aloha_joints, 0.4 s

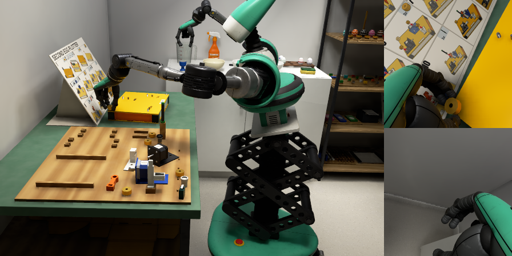R joints 126 89 -73 112 -97 93 -148, 475 -418 1053, 0 0 -100, 98 -20 0, 40, tips 15 19 125, 23 74 126, 6 74 125, -10 40 66, -22 39 60. L joints 128 62 -108 95 96 -55 7, 622 260 910, -1 0 -100, -90 44 1, 23, tips 15 -28 124, 24 -67 125, 6 -65 124, -10 -42 57, -22 -41 52. Torso joints 137. Base. Camera 63 1509 1378, 17 -91 -38, -98 -20 3
[2.241, 1.077, -1.893, 1.657, 1.683, -0.952, 0.124, 0.24, 0.015, -0.028, 0.124, 0.024, -0.067, 0.125, 0.006, -0.065, 0.124, -0.010, -0.042, 0.057, -0.022, -0.041, 0.052, 2.191, 1.545, -1.282, 1.946, -1.688, 1.621, -2.588, 0.41, 0.015, 0.019, 0.125, 0.023, 0.074, 0.126, 0.006, 0.074, 0.125, -0.010, 0.040, 0.066, -0.022, 0.039, 0.060, 0.137, 0.000, 0.000, 0.000]

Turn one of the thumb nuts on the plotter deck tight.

[2.345, 0.933, -2.014, 1.781, 1.228, -1.260, 1.286, 0.25, 0.015, -0.028, 0.124, 0.024, -0.067, 0.125, 0.006, -0.066, 0.125, -0.010, -0.040, 0.064, -0.021, -0.041, 0.056, 2.187, 1.547, -1.285, 1.948, -1.690, 1.616, -2.588, 0.42, 0.015, 0.020, 0.125, 0.023, 0.074, 0.126, 0.006, 0.074, 0.125, -0.011, 0.040, 0.066, -0.021, 0.039, 0.060, 0.138, 0.000, 0.000, 0.000]
